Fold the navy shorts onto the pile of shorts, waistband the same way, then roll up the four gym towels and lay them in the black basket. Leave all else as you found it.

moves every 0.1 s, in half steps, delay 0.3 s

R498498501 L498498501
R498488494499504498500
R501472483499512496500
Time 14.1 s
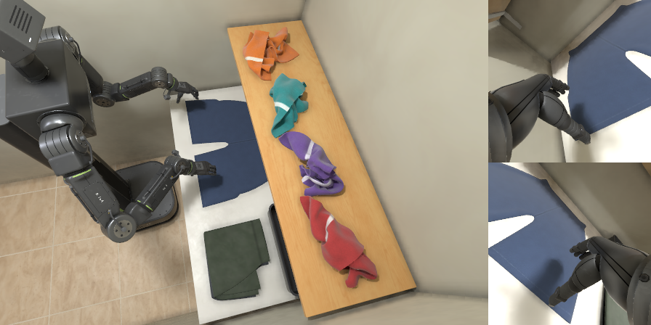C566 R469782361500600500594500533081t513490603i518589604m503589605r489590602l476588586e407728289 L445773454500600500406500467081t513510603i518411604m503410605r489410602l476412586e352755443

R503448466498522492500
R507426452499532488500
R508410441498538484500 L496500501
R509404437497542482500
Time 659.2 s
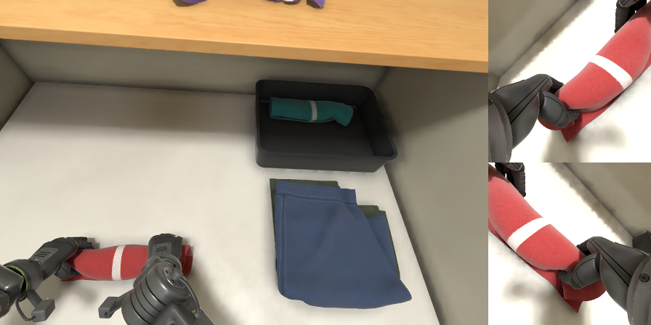C558 R464642270492599492479506598016t515528603i517557605m504556604r490554603l477554592e526589197 L422642268509599493490493401015t514472602i518444605m504443604r489444603l477444592e383597180

R500484500503502501500i500498500 L499486498504500500500t499500501i500503500m500501500
R501466502508502502500t499500501m500500501r500498500 L498468501509500500500t499500500i500502500
R500442504514502504500 L498444504513498499500t499499500l500501500
R499424507518502503500t499501500 L499426507520498498500r500502500
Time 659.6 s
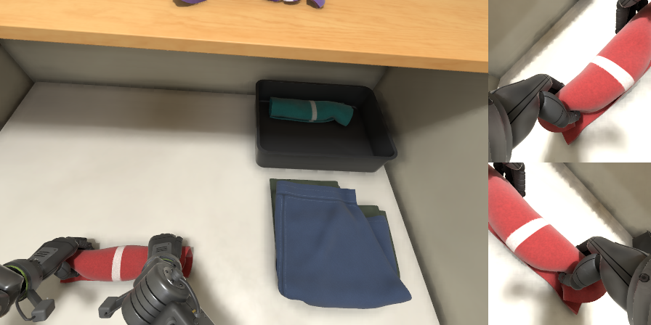C558 R464642270492599492479506598019t514524604i517557605m504556605r489552602l477553592e526589197 L422642268509599493490494401018t514475604i518445605m504445605r489448602l477448592e383597180

R500414509524502505500i500498500m500499500r500498500l500499500 L499416510524498498500l500501500
R502412512526502506500i500497500l500498500 L500412512526498497500t499498500
R506414519526504506500 L503414517527498499500
R514420524526506506500r500498499e520490502 L511418524526500497500
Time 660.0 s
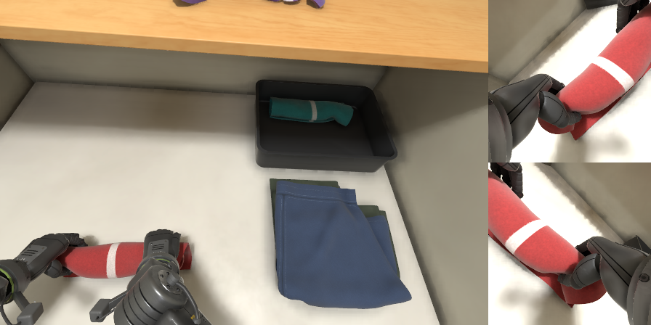C558 R464633271491600499480499598021t514523605i517556605m504556606r489552603l477553592e527589197 L422634269509600501491502400020t513478604i518445605m504445605r489449602l477449592e382597178

R529428532525508504500 L526426529526500497500
R545436534523508503500 L541434532523502496500
R558446534518508503500 L556444530520502498500t500498500e527500535
R567452533515508503500 L566452531517502497500e520496546
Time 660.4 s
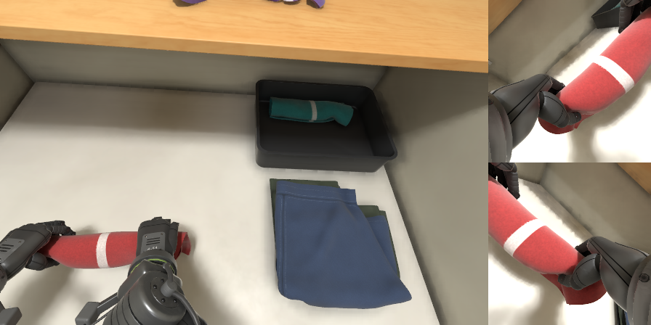C558 R465620275488598514482484597020t513522604i518556606m504555605r489551603l477551592e530588196 L422620273511598515491516402021t513478605i518445605m504445605r489450603l477449592e382597177

R573460532515506503500 L572458530515502498500e516492553
R576466533514506501500 L574464529515502498500r500502500l500501500e512486558
R578472532513506502500 L578470527513502499500e508482562
R581476530513506502500 L579474526512502498500e506478568
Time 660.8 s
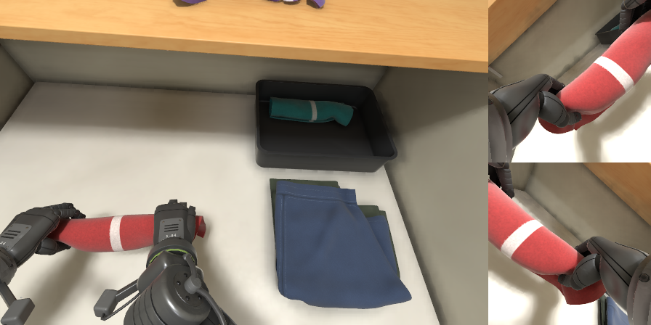C558 R474611281487596524487474596020t513522604i518555606m504555605r489550602l477551592e536585196 L431611278512596525491527404021t513479605i518445605m504445605r489450603l477449592e385597182

R583480529513506502500 L582480527511500499500e510474570
R583482529512506500500 L582482527511500499500e513472571
R583486529510504501500 L582484527511502499500e519470570
R583488529510504501500 L581486525511502499500e532474560
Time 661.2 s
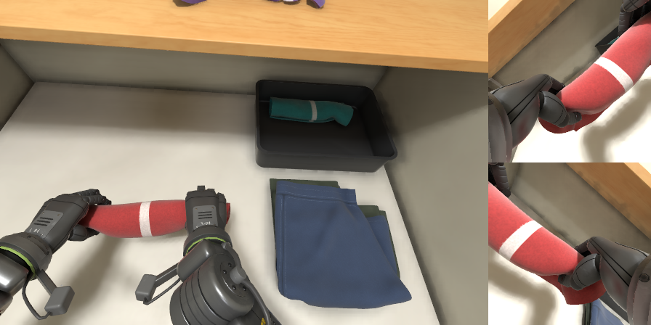C558 R486607286487594532490467594020t513522604i518555606m504555605r489550602l477551592e544582194 L444607283513594532490533406021t513479605i518445605m504445605r489450603l477450592e387595191

R583490529510504501500 L581488525510502497500e547480547
R583490529510504501500 L580492523510502497500e561484534
R577492525510504501500 L576494521508502498500e563486526
R568494523507504501500 L568496519508502498500e559488522
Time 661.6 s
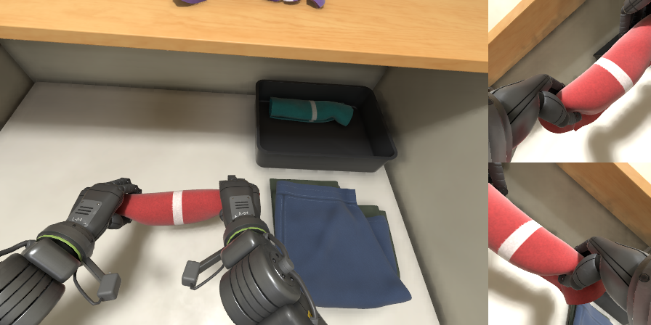C558 R500605291487592537493462592020t513522604i518555606m504555605r489550602l477551592e550578192 L457604288514592537490539408021t513479605i518445605m504445605r489450603l477450592e390590202

R554496518505504501500 L553496516506500499500
R539496512504504500500 L538498510
R522498506 L522498506
hold
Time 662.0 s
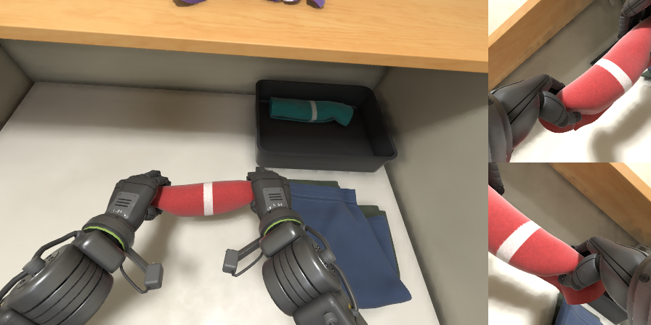C558 R512604296487590541495458590020t513522604i518555606m504555605r489550602l477551592e556574191 L470603292515590541490543410021t513479605i518445605m504445605r489450603l477450592e400588207

hold
hold
hold
hold
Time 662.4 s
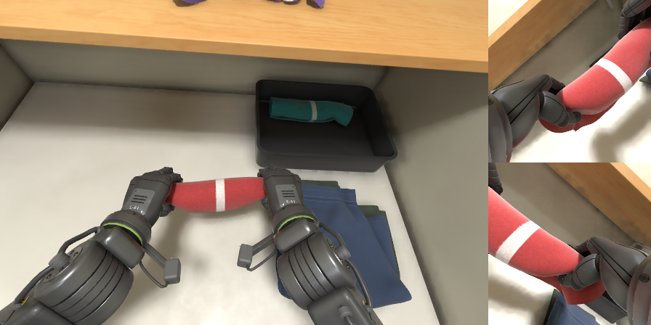C558 R516604297488589543496456590020t513522604i518555606m504555605r489550602l477551592e557573190 L474603293515589542490544411021t513479605i518445605m504445605r489450603l477450592e405587208

hold
R495498496 L495498496
L494498497
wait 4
Re489512497
